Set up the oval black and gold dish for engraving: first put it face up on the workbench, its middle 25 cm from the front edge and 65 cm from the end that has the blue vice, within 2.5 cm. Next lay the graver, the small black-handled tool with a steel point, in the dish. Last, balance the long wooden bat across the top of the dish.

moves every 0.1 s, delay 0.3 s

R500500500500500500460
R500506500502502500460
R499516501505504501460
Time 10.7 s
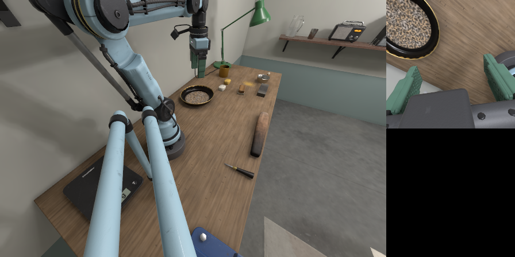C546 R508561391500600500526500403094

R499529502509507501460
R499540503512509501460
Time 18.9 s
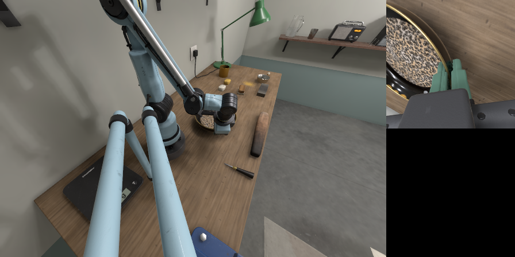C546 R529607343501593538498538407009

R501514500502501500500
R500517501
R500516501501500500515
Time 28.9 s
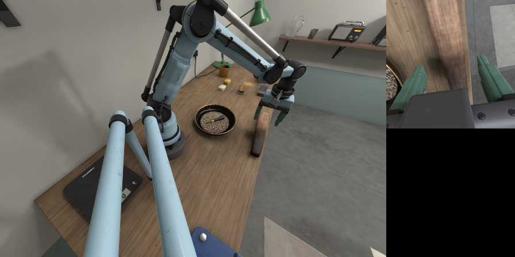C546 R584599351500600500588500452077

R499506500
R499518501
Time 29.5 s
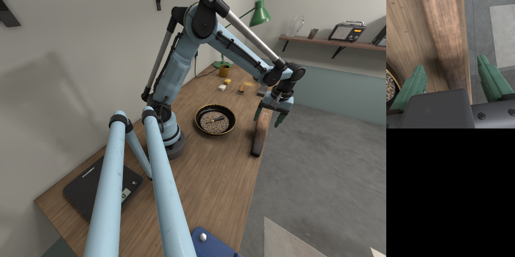C546 R584602351500600500588500452077

R500518500
hold
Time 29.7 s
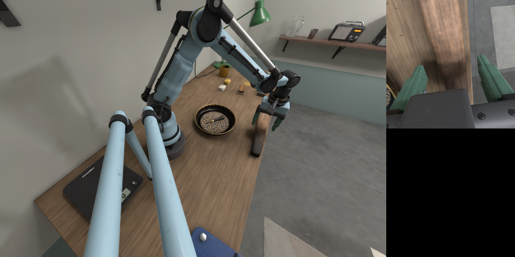C546 R584609351500600500588500453077

R500502500
hold
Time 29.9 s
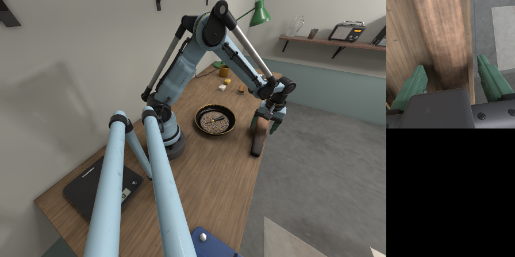C546 R584613351500600500588500453077

R500500500500500500460
R500500500500500500460
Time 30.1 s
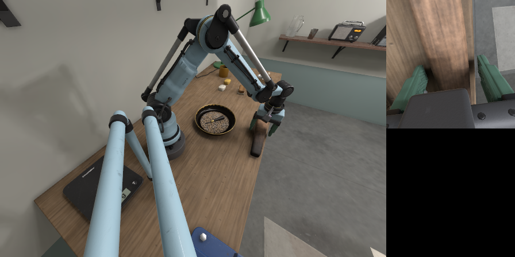C546 R584616351500600500588500453077

R500500500500500500460
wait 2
R500500500500500500460
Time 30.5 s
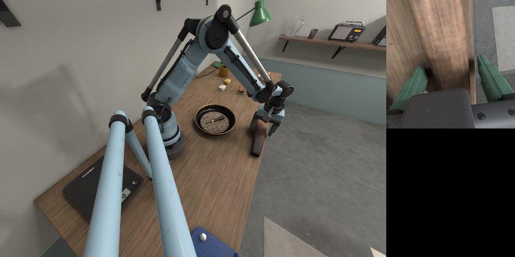C546 R584616351500600500588500453077

R500500500500500500460
R500500500500500500490
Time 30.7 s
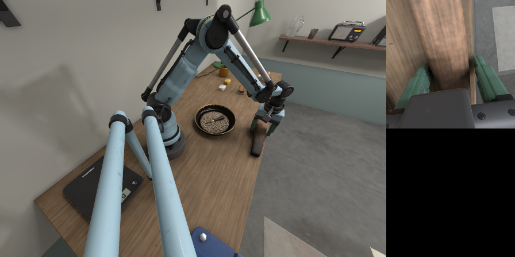C546 R584616351500600500588500453060

R500500500500500500490
R500500500500500500490
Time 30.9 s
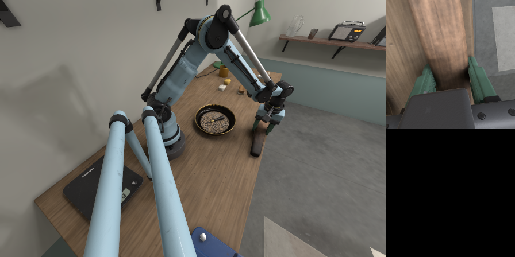C546 R584616351500600500588500453049

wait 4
R500487500
R499474500
R493463502
R485461505
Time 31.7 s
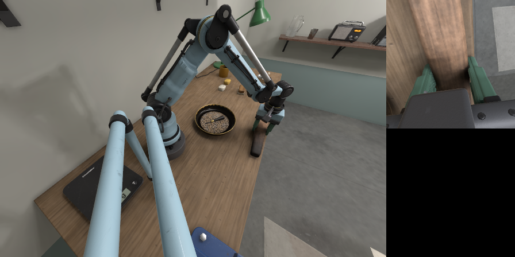C546 R584614351500600500588500453049

R469474512
R454490518
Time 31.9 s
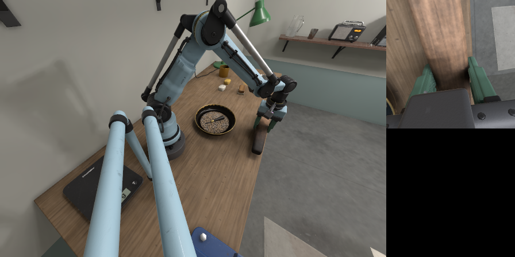C546 R583609351500600500588500453049

R446500520
R444502521
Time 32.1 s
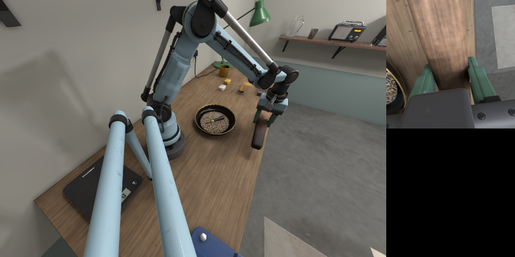C546 R580601353500600500588500453049

R444503521
R444504521
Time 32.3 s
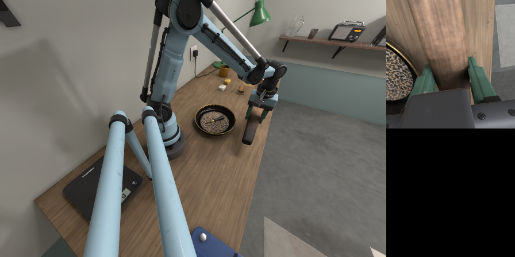C546 R567601358501600500588500453049

R445504521
R449503519
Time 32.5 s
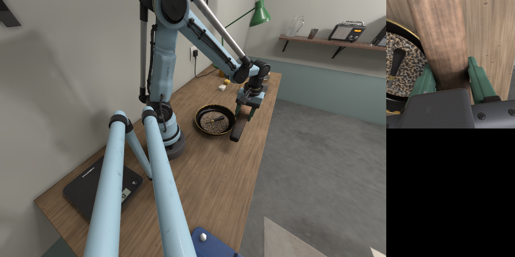C546 R558601361501600500588500453049

R461502515
R473501510
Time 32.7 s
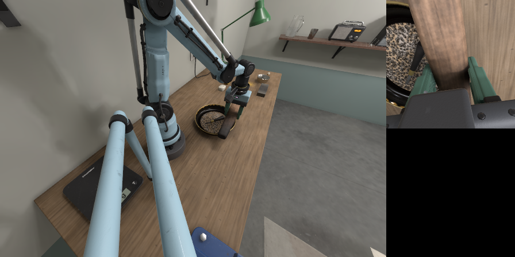C546 R544602366501600500588499453049

R486500505
R495500502
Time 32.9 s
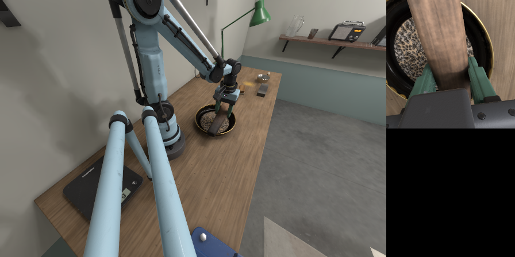C546 R537603369501600500588500453049

hold
hold
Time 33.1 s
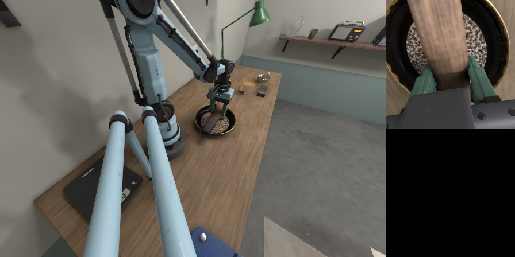C546 R532603371500600500588500453049

hold
R500504500
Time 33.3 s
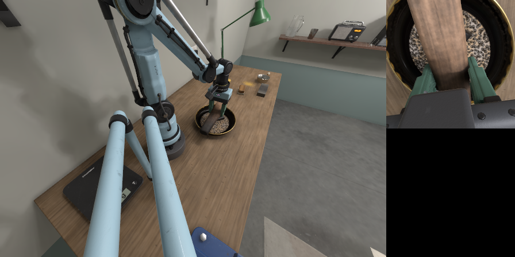C546 R532603371500600500588500453049

R500508500
R500509501
R500509501500500500523
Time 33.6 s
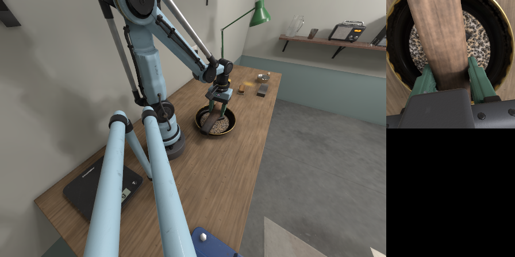C546 R532603371500600500588500453049

R500506500
hold
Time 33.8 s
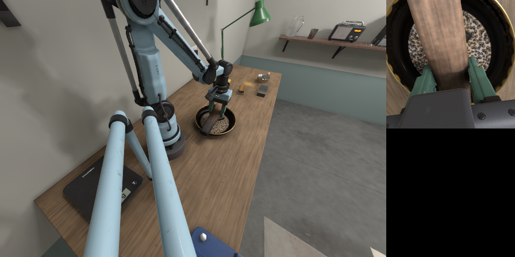C546 R532605371500600500588500453049

hold
hold
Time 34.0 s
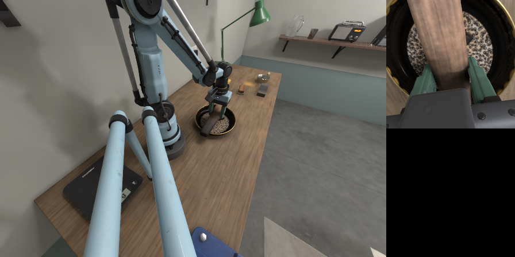C546 R532607371500600500588500453049

hold
hold
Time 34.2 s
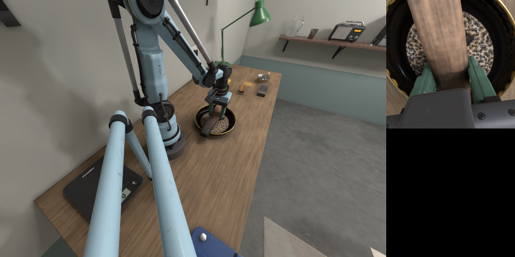C546 R532607371500600500588500453049

hold
hold
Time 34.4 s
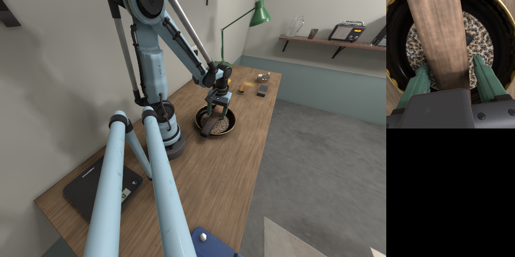C546 R532607371500600500588500453072

hold
R500491500500500500522
R500480500
R500468500
R500461500
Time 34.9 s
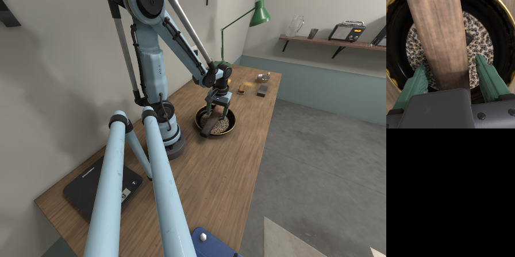C546 R532607371500600500588500453072

R500459500
R500462500
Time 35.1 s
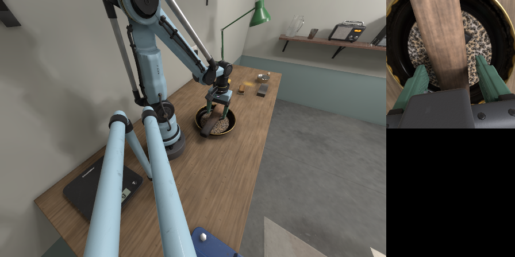C546 R532604371500600500588500453072

R500470500
R500480500
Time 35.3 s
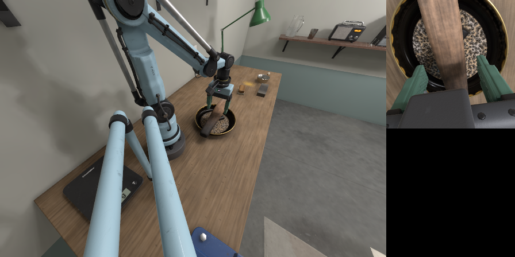C546 R532596371500600500588500453083

R500490500
hold
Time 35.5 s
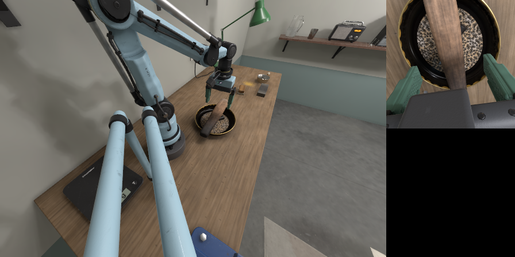C546 R532588371500600500588500453094

R500499500
hold
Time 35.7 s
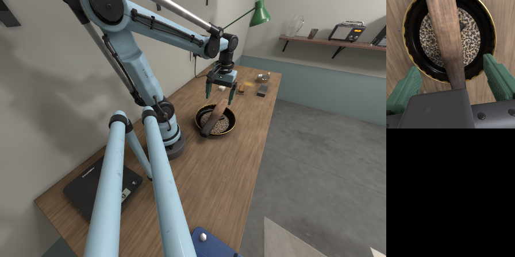C546 R532583371500600500588500453094

hold
hold
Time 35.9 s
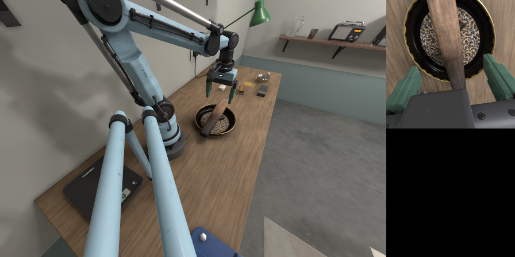C546 R532583371500600500588500453094

hold
hold
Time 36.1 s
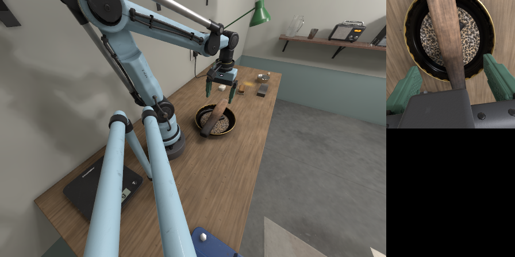C546 R532582371500600500588500453094

hold
hold
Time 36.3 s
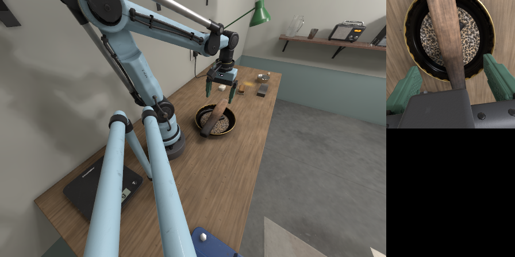C546 R532582371500600500588500453094

hold
hold
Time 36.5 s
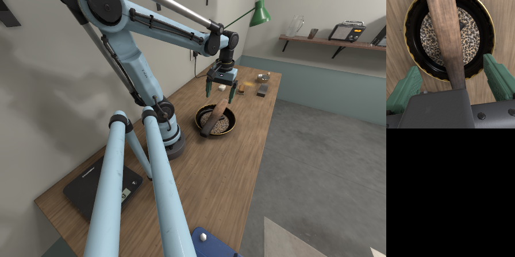C546 R532582371500600500588500453094

done
